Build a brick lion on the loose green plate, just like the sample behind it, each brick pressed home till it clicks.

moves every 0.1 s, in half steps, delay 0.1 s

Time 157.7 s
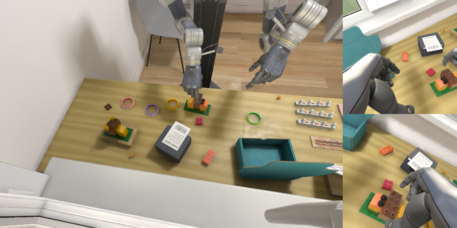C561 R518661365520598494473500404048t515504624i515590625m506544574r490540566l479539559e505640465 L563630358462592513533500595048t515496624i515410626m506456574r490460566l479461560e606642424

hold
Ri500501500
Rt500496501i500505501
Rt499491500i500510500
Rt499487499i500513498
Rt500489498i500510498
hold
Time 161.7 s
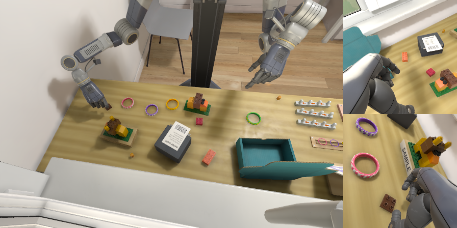C561 R400680369500600500563500422027t516518607i517576607m506544575r490540566l479539560e435630440 L563629358462592513533500595048t515496624i515410626m506456574r490460566l479461560e606642424

hold
hold
R503500502
hold
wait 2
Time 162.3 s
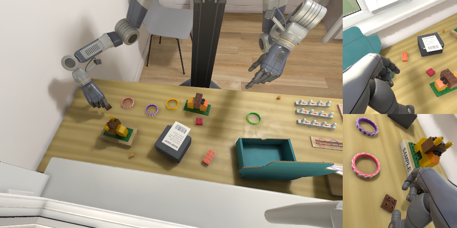C561 R400680370500600500563500422027t516518607i517576607m506544575r490540566l479539560e435630440 L563629358462592513533500594048t515496624i515410626m506456574r490460566l479461560e606642424

R502512501500498500500
R502528501
R502534501
R503532502
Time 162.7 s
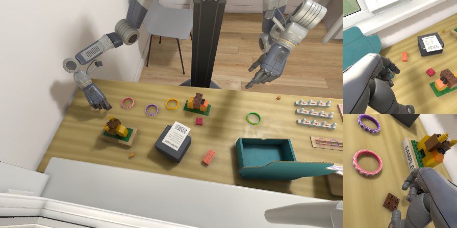C561 R400684370500600500563500423027t516518607i517576607m506544575r490540566l479539560e435630439 L563629358462592513533500595048t515496624i515410626m506456574r490460566l479461560e606642424

R503528502
R502520501
R500510500
hold
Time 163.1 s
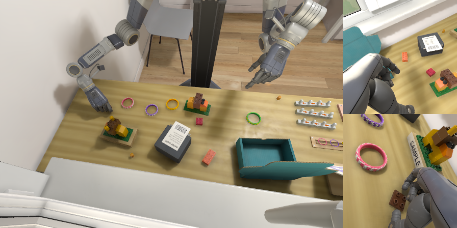C561 R400690370500600500563500423027t516518607i517576607m506544575r490540566l479539560e436630438 L563629358462592513533500595048t515496624i515410626m506456574r490460566l479461560e606642424

R502498501
hold
Rt500504500i500496501
Rt500505500
Ri500495500
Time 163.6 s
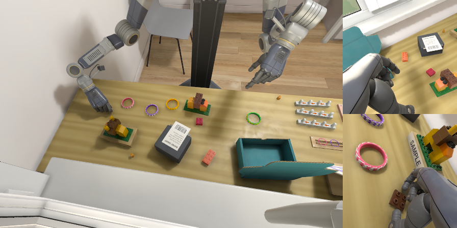C561 R400690370500600500563500423024t516520607i517574608m506544575r490540566l479539560e436630438 L563629358462592513533500595048t515496624i515410626m506456574r490460566l479461560e606642424

Ri501495500
Ri501495500
Rt501501500i501495500
Rt501503500i500495500
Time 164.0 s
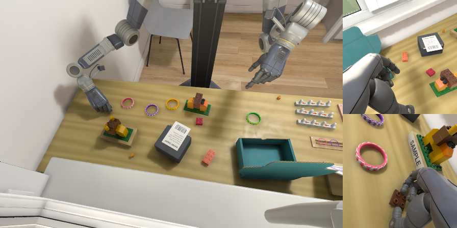C561 R400690370500600500563500423017t517523607i518567608m506544575r490540566l479539560e436630438 L563629358462592513533500595048t515496624i515410626m506456574r490460566l479461560e606642424

Rt501504500i500495500
Rt500501499i500498499
Rt500503498i501496498m500500498r500500499l500500499
Rt500506497i501494496m500500497r500500497l500500497
Rm500500497l501500497
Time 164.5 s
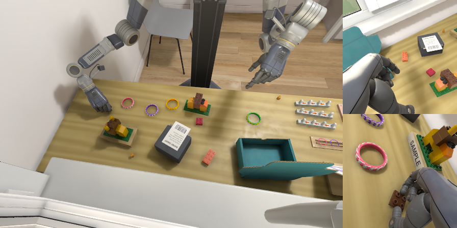C561 R400690370500600500563500423016t517524607i517566608m506544573r490540565l479539559e436630438 L563629358462592513533500595048t515496624i515410626m506456574r490460566l479461560e606642424

Ri501493497m500500497r500500497
Rm500500497r500500497l501501498
R502496501m500500497l500500498
R504486501m500500497r500500497l500500498
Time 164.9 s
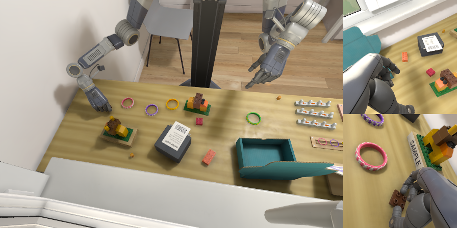C561 R400690370500600500563500423015t517525607i517567608m506544569r490540561l479540556e436630438 L563629358462592513533500594048t515496624i515410626m506456574r490460566l479461560e606642424

R509474502m500500497l500500498
R526466500m500500497r500501497l500501498
R547462499500498500500
R572464498500492500500m500500497r500501498l500501498
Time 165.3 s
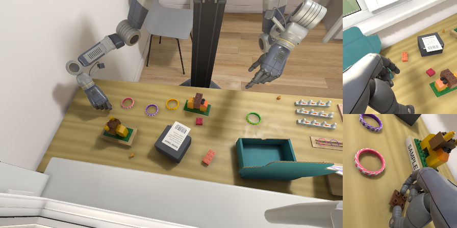C561 R404684369500600500563500423015t517525607i517567608m506544566r490541558l479540553e439633441 L563629358462592513533500594048t515496624i515410626m506456574r490460566l479461560e606642424

R592468496500488500500e541526519
R601476495500486500500e540524517
R603480495500484500500m500501499r499501499l500501499
R603480495500482500500
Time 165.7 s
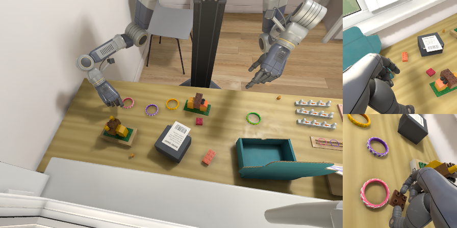C561 R424678368499600500570500429015t517525607i517567608m506544563r490541557l478541551e449639445 L563629358462592513533500594048t515496624i515410626m506456574r490460566l479461560e606642424

R602480496501482498500
R602480496501484498500
R603480495500484500500
R603482495498484499500
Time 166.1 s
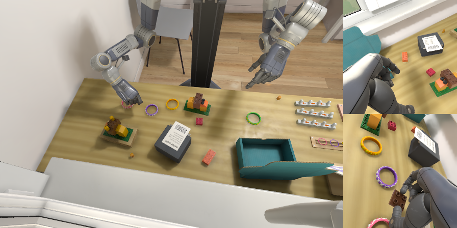C561 R446674367499600500579501438016t517525607i517567608m506545563r490542556l478542551e458642446 L563630358462592513533500594048t515496624i515410626m506456574r490460566l479461560e606642424

R602482496500484497500
R602480496501482498500
R601480495500482500500
R601482495500484500500e503500492
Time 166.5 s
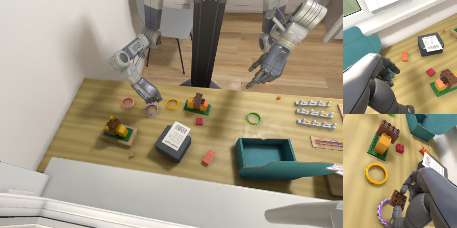C561 R469670366500600500586501449016t517525607i517567608m506545563r490542556l478542551e463644445 L563630358462592513533500595048t515496624i515410626m506456574r490460566l479461560e606642424

R601482495500484500500e496498489
R601480495498484499500
R601480495500484497500
R601482495501484498500
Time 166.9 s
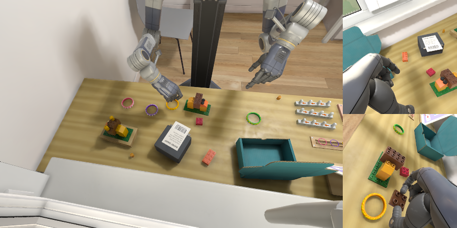C561 R492666365499600500592501460016t517525607i517567608m506545563r490542556l478542551e462643441 L563630358462592513533500595048t515496624i515410626m506456574r490460566l479461560e606642424

R599484497500486500500
R594492497498490499500
R581502497498494499500
R551516500
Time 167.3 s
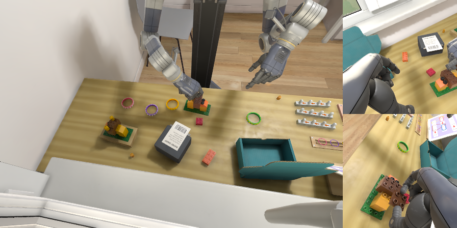C561 R513664363499600501595501469016t517525607i517567608m506545563r490542556l478542551e461641433 L563630358462592513533500595048t515496624i515410626m506456574r490460566l479461560e606642424

R524522501
R507516501
Rt499504498r500501499
R499500502
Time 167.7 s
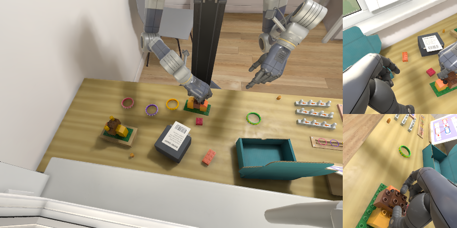C561 R518667363499600500595501470016t517525607i517567608m506545563r490542556l478542551e462642433 L563630358462592513533500595048t515496624i515410626m506456574r490460566l479461560e606642424

hold
hold
hold
R498498503
hold
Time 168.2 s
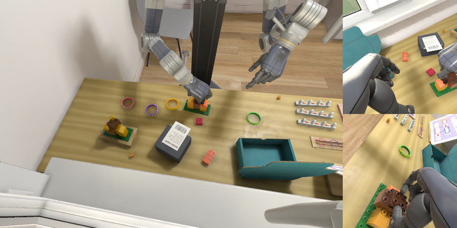C561 R518667363500600500595500470016t517525607i517567608m506545563r490543556l478542551e463642433 L563630358462592513533500595048t515496624i515410626m506456574r490460566l479461560e606642424

hold
hold
R497502500505498497500
R497504500509498495500
R498504499
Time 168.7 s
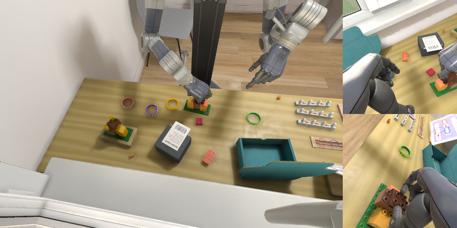C561 R518667363501600503596500470016t517525607i517567608m506545563r490543556l478542551e462641432 L563630358462592513533500595048t515496624i515410626m506456574r490460566l479461560e606642424

R499504502
R500504503
R500504503
hold
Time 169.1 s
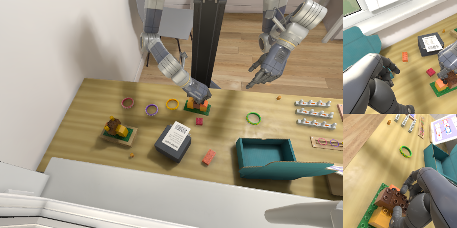C561 R518668363502600504596499471016t517525607i517567608m506545563r490543556l478542551e462641432 L563629358462592513533500594048t515496624i515410626m506456574r490460566l479461560e606642424

hold
R500500503
R500496503
hold
R500498503497502500500
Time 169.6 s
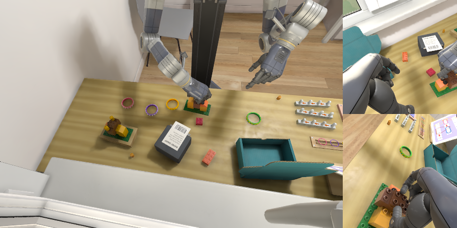C561 R518668363502600504596499471016t517525607i517567608m506545563r490543556l478542551e462641432 L563630358462592513533500595048t515496624i515410626m506456574r490460566l479461560e606642424

R500502503
R500504503499500502500
R499504502
hold
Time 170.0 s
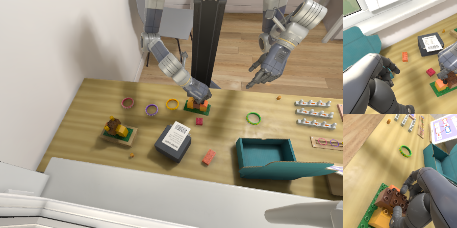C561 R518668363501600503595500470016t517525607i517567608m506545563r490543556l478542551e462642433 L563629358462592513533500595048t515496624i515410626m506456574r490460566l479461560e606642424

hold
R499508502498500496500t499511495i503486493m500500502r500500501l501499501
R499516502498500493500t500519491i504479488r500500502
R498518503498500493500t501524488i505475485m500500501r500500501
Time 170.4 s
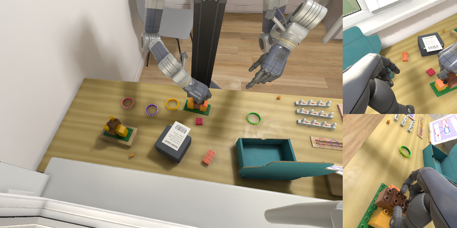C561 R518669363504600502595497470016t517525607i519567608m506545564r490542557l479541551e463642434 L563629358462592513533500594048t515496624i515410626m506456574r490460566l479461560e606642424

R498518503499500494500m500500499l500501500
R498520503r500501499
R499520502t504524489i504475485
R499520502502498507500 L498500499
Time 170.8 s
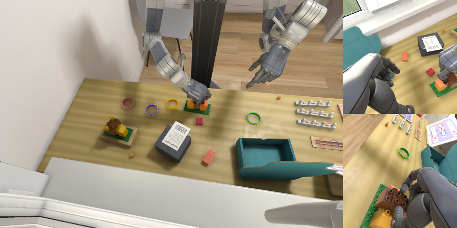C561 R518670363507600501595494470016t515525606i518567608m506545563r490543556l478542551e464643436 L563630358462592513533500595048t515496624i515410626m506456574r490460566l479461560e606642424

R502516501503498512500
R500514503505500509500
hold
R499514504502500501500
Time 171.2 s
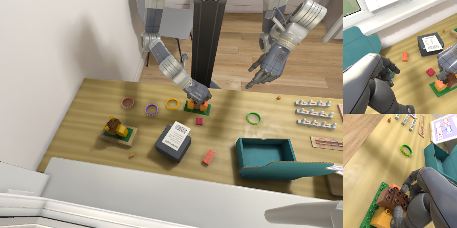C561 R518670363501600503595500470016t515525606i517567608m506545563r490543556l478542551e463642433 L563630358462592513533500594048t515496624i515410626m506456574r490460566l479461560e606642424

hold
R499512504e496500502
R499506502
R499498502t503519492i504480490
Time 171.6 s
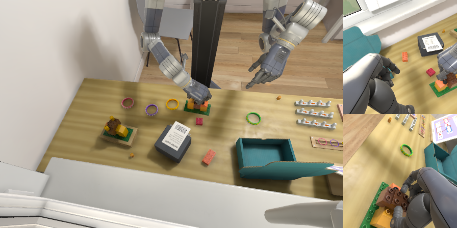C561 R518670363501600503596500471016t516525607i517567608m506545563r490543556l478542551e462642433 L563630358462592513533500595048t515496624i515410626m506456574r490460566l479461560e606642424

R499498502t501507498i501493498
R499498502t499499500i498501500
Rt499498500i495503500
Rt499496501i498504500
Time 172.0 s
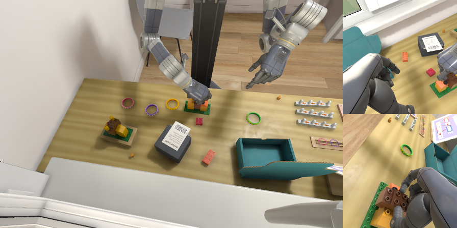C561 R518670363501600503596500470017t515524607i518568608m506545563r490543556l478542551e462642432 L563629358462592513533500594048t515496624i515410626m506456574r490460566l479461560e606642424

Rt499495501i498504500
Rt500497499i499504499m500500501r500499501l500500501
Rt501499499m500499505r500498504l500498503
Rm500498507r500500504l501497505
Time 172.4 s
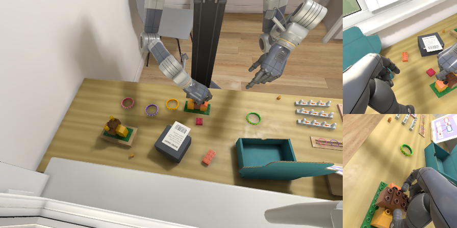C561 R518670363501600503595500470024t515520607i517573608m506544565r490542558l478541553e462642433 L563630358462592513533500595048t515496624i515410626m506456574r490460566l479461560e606642424

R500488503m500499507r500500504l500499504
R499478502m500500506r500500504l500500503
R499476502r500499502l500500502
R499478502r500500502
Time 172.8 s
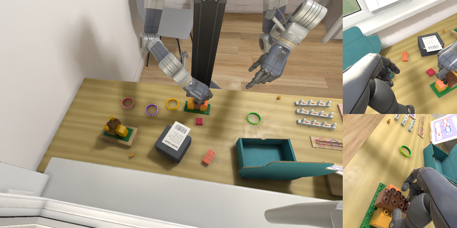C561 R518667363501600503595500470023t516520607i517573607m506543573r490542563l478540557e461641431 L563630358462592513533500595048t515496624i515410626m506456574r490460566l479461560e606642424

Rm500500501r500500502l501500501
Rl501500501
Rr500499501
Rt502509500i501492500r500498501l500499501
Rt501512500i501488500r500499501
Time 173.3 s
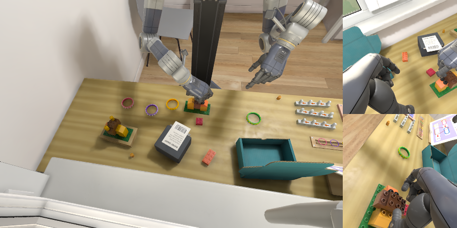C561 R518665363501600503595500470023t516520607i517573607m506543574r490541565l479540559e461641431 L563630358462592513533500595048t515496624i515410626m506456574r490460566l479461560e606642424

Rt501507500i500497500
Rt500504498i500496498m500500499r500500499l500500499
Rt500495500i500497500m500501500r500500501l501500500
Rt500499500r500500501
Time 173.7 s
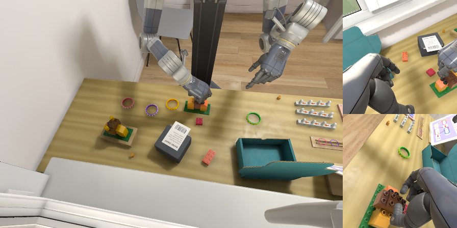C561 R518665363501600503595500470009t517530606i517565607m506543574r490540566l478539559e461641431 L563630358462592513533500595048t515496624i515410626m506456574r490460566l479461560e606642424

Rt500501501m500500501l500500501
Rt500504500
Rt500503499i500497499
Rt501511495i502489495m500500498r500500497l500501498
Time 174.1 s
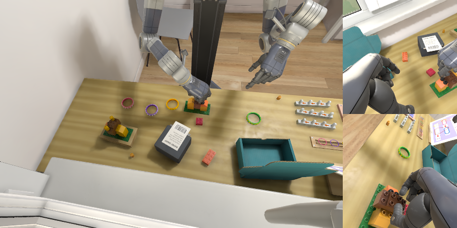C561 R518665363501600503595500470007t517531607i518562608m506543574r490540566l478539560e461641431 L563630358462592513533500595048t515496624i515410626m506456574r490460566l479461560e606642424

Rt500502500i500499500m499500500r500500499l501500500
Rt501503499i501498499m500500499r500500499l501500499
R500502500t500496502i499506502m500500501r500500501l500500501
R500510500r500500501
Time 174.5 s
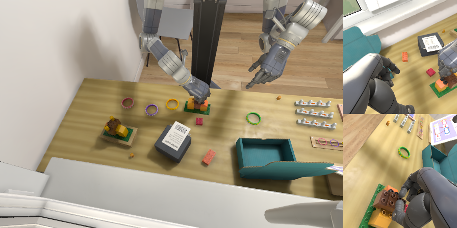C561 R518665363501600503595500470000t518536605i519557606m506543573r490540565l479539559e461641431 L563630358462592513533500594048t515496624i515410626m506456574r490460566l479461560e606642424

R499516502498500496500i499503502l500500501
R498514503496500486500
R498512503495500483500
R498512503496502486500
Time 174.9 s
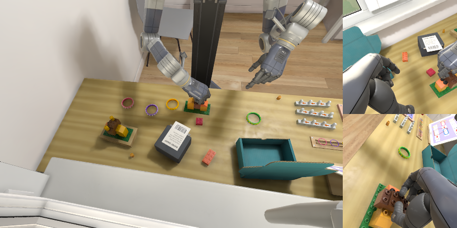C561 R518668363506600502595495470004t518533606i518561608m506543574r490540566l479539560e462642434 L563630358462592513533500594048t515496624i515410626m506456574r490460566l479461560e606642424

R498514503497500490500
R499516502t500499502
R500516503500500500500t500498503
R500516503t499498504i499501501
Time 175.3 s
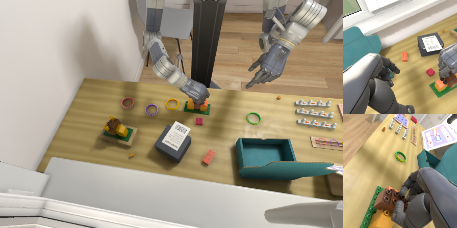C561 R517668363513599499595487471003t518534604i518561607m506543574r490540566l479539560e464643437 L563629358462592513533500595048t515496624i515410626m506456574r490460566l479461560e606642424

Rt499497505
hold
Rt499496506
R502510501504500508500t499495506
R503498500507500521500t499494507i499500502
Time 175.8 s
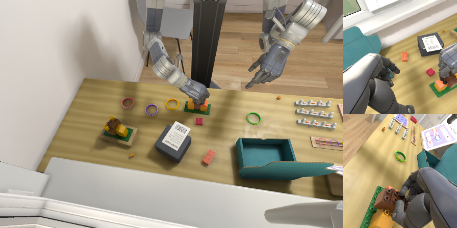C561 R517668363513599499595488470002t518536604i518562607m506543574r490540566l479539560e463643436 L563630358462592513533500594048t515496624i515410626m506456574r490460566l479461560e606642424

R503488500505500522500t499493506
R500482500503500512500i500499500
R495474506t500496502i500499499 L508504506t500491500i500508500
R489464517t500501498 L523512510t500487500i500511500
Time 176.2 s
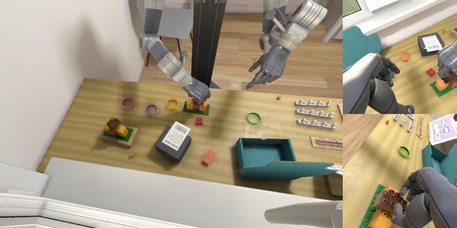C561 R517666362501600503595500470008t517529610i518561609m506543574r490540566l479539560e461641431 L563630358462592513533500594047t515496624i515411626m506456574r490460566l479461560e605642424

R474472533t501503496 L540526514498502496500t500488500i500511500
R452490554t501504497 L558540517497502490500t500490500i500512500
R438506569t500502498 L568548520496502486500t500491500i500511500
R436516572t500501499 L572552521494502485500t500493500i500506500
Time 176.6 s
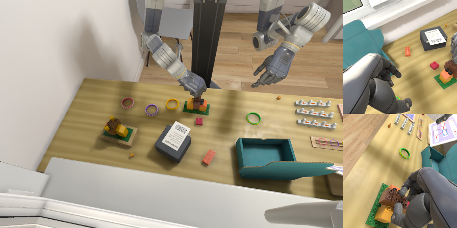C561 R510661371501600502595499470005t518532607i518561608m506543574r490540566l479539560e466644443 L574637361466593512534500594025t515481624i515426626m506456574r490460566l479461560e596645433

R443516562 L575554521494502485500t500498500i500503500
R457514548 L576554519495504483500t500502500i500502500
R475510529 L576554519495504483500t501495499i501509498m500500499r500500499l500500499
R490504513 L578554521495502483500t501498500i500501500m501500500r500499500l500501500
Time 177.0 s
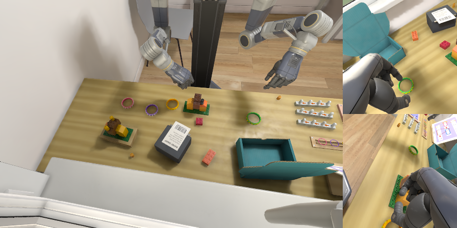C561 R499664383502600502595499470004t517533606i518561608m506543574r490540566l479539560e479646454 L591649365477597508535500594019t515478624i515431626m506457574r490460566l479461560e584646437

L577554522494502482500t501494499i501505499m500500499r500500499l500500499
L575552521494504482500t500501501i499496501m500500501r500500501l501500500
L572550521494504485500
R500500503 L571548520496502486500
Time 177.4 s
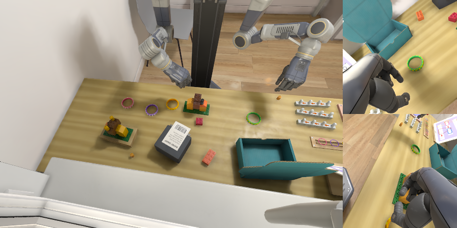C561 R498665383501600503595500470004t517533606i518561608m506543574r490540566l479539560e479646454 L608661369488599504537500593014t515474624i516433625m506457574r490460566l479461559e579646437

L560542517496502489500i500499500
L546530513
L527518508498500496500r500500499
L510506503
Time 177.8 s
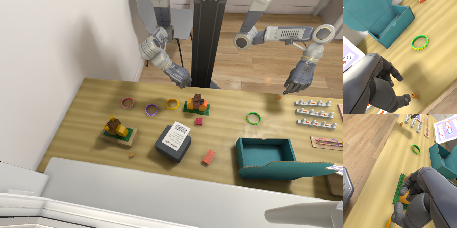C561 R498665383501600503595500470004t517533606i518561608m506543574r490540566l479539560e479646454 L620669372494600502538500592017t515476625i515431626m506457575r490460567l479461559e580646436

L500500503
hold
hold
L497520500
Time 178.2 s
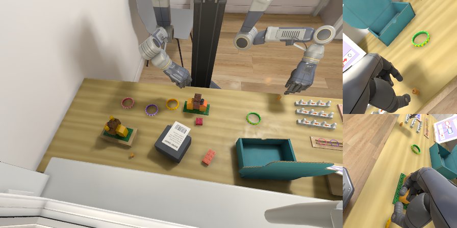C561 R498665383501600503595500470004t517533606i518561608m506543574r490540566l479539560e479646454 L621670372495600502538500592017t515476625i515431626m506457575r490460566l479461559e580646436

L494542501
L494552501
L496552502
L498542503501500498500
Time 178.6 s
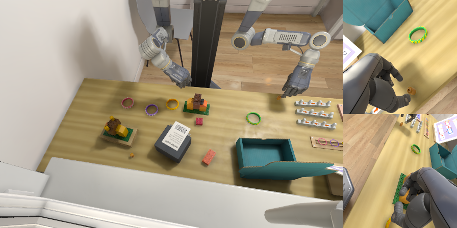C561 R498665383501600503595500470004t517533606i518561608m506543574r490540566l479539560e479646454 L620679372495600502538500592017t515476625i515431626m506457575r490460566l479461559e575645436

L498530503
L499516502500500500500
hold
hold
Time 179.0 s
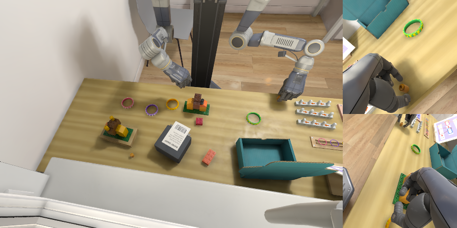C561 R498665383501600503595500470004t517533606i518561608m506543574r490540566l479539560e479646454 L620685372495600502538500592017t515476625i515431626m506457575r490460566l479461559e574645436

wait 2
Lt500494500i500505500
Lt500493500i500506500
Lt500493500i500506500
Lt500494500i500506500
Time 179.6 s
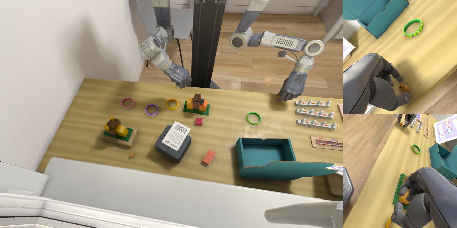C561 R498665383501600503595500470004t517533606i518561608m506543574r490540566l479539560e479646454 L620685372495600502538500592009t515470625i515436626m506457575r490460566l479461559e574645436

Lt500494500i501506500
Lt500494500i501507500
Lt500493498i501507498m500500499
Lt501487495i502513495m500500497r500500497l500500498
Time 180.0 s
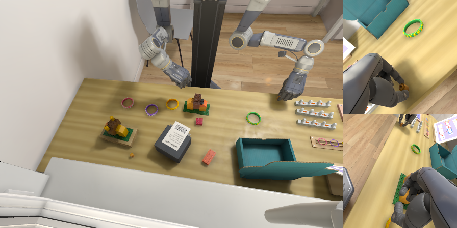C561 R498665383501600503595500470004t517533606i518561608m506543574r490540566l479539560e479646454 L620684372495600502538500592003t515466626i516440627m506457575r490460566l479461559e574645436

Lt502482492i503518492
Lt502482493i503517493m500500497r500500497l500500497
L499496502t502481493i503518493m500500497r500500497
L494482501t502481494m500500497r500500497l501499498
